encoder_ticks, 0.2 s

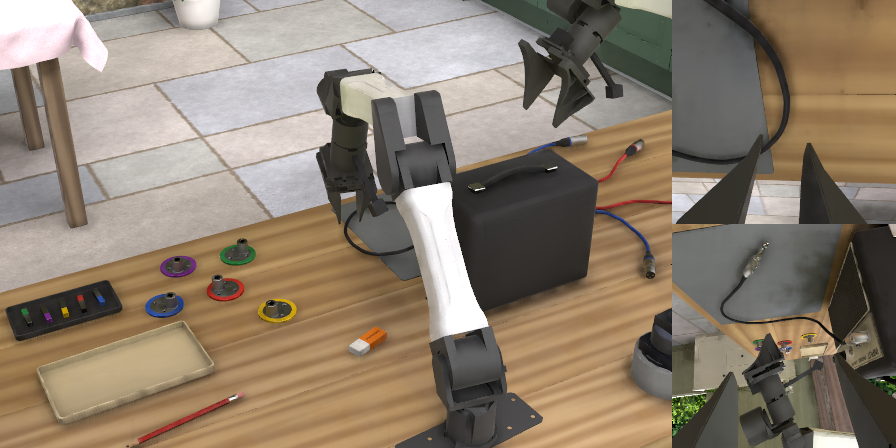R joints 7 25 64 79 42 -78, 458 -156 187, 5 75 -66, -100 3 -4, 75. L joints 14 44 58 59 89 -5, 540 184 53, 31 -9 -95, 32 95 1, 32. Camera -696 940 924, 73 -43 -52, -52 -85 -2
2124,2336,2780,2945,2531,1166,75,2203,2554,2708,2718,3060,1993,32

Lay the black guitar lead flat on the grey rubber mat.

2124,2336,2780,2945,2531,1166,75,2203,2555,2708,2718,3060,1992,26
